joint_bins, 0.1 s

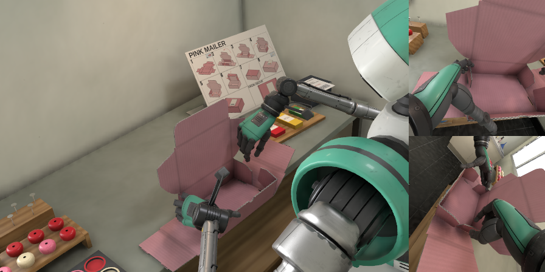R joints 39 40 -31 107 72 -76 -48, 488 -117 106, 24 0 -97, 12 99 3, 11, tips 15 28 124, 15 65 126, 7 43 74, -10 41 66, -21 40 59. L joints 24 58 -45 122 28 -37 90, 466 93 58, 13 -70 -70, -98 -19 0, 96, tips 23 34 110, 27 -124 112, 2 -126 112, -12 -123 111, -29 -119 91. Torso joints 282. Base. Camera -194 723 808, 62 -60 -50, -73 -68 -9

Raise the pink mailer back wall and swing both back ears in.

127 136 135 132 142 126 130 29 128 128 128 128 128 128 128 128 128 128 128 128 128 128 128 128 128 128 128 128 128 128 255 128 128 128 128 128 128 128 128 128 128 128 128 128 128 128 128 128 128 128
